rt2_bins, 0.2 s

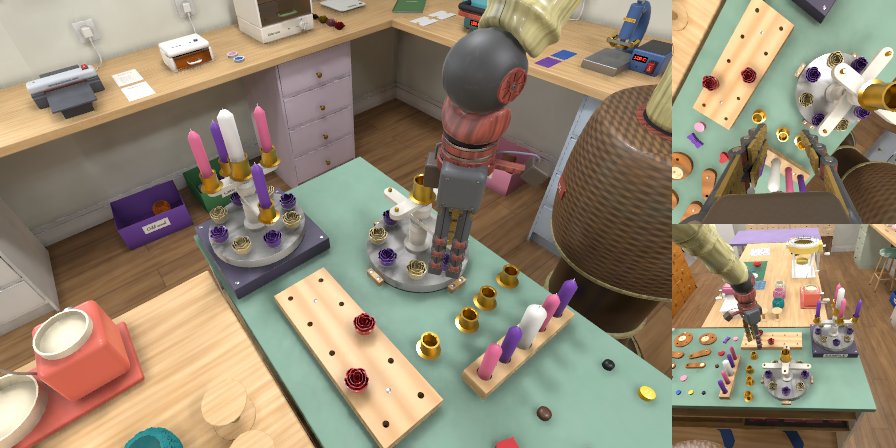R 445 391 183, 0 -1 -100, -3 -100 1, 54. Camera 468 812 639, 25 -67 -70, -96 -28 -7

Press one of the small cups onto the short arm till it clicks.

0 127 148 108 129 129 156 151
